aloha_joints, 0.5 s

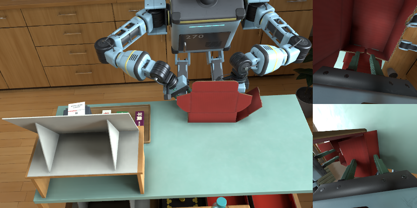R joints 117 48 -84 107 105 -61 57, 512 -114 83, 4 59 -81, -4 -81 -59, 52. L joints 116 26 -79 98 83 -98 -23, 526 94 74, 6 0 -100, -100 6 -6, 31. Torso joints 328. Base. Camera 1599 -211 1184, -70 -3 -72, 1 100 -6
[2.033, 0.459, -1.374, 1.712, 1.448, -1.710, -0.401, 0.28, 2.034, 0.845, -1.467, 1.872, 1.833, -1.067, 0.994, 0.47, 0.328, 0.000, 0.000, 0.000]

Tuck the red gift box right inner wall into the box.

[2.029, 0.459, -1.380, 1.710, 1.447, -1.710, -0.403, 0.30, 2.232, 0.519, -1.692, 1.751, 1.642, -1.441, 1.276, 0.41, 0.325, 0.000, 0.000, 0.000]
